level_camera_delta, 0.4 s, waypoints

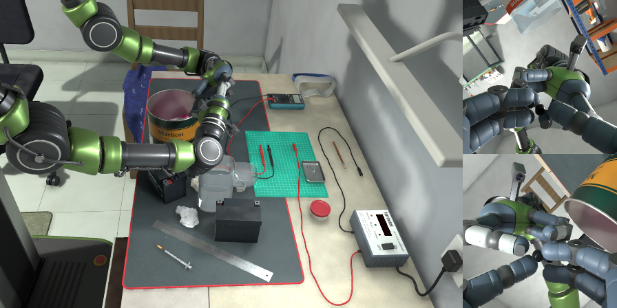R -21 615 902, -20 21 96, -59 75 -29, 4, tips 0 -11 129, 12 11 130, -12 9 130. L -11 623 895, -14 9 -99, 78 -60 -16, 14, tips 0 16 130, 12 -14 130, -12 -15 131. Base. Camera 862, 5 67 74, 100 -7 0

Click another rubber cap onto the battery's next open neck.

R500500500501501500498t500500499i500499500m500501501 L503501509501501500501t500500500i500499500m500499500 B501500499
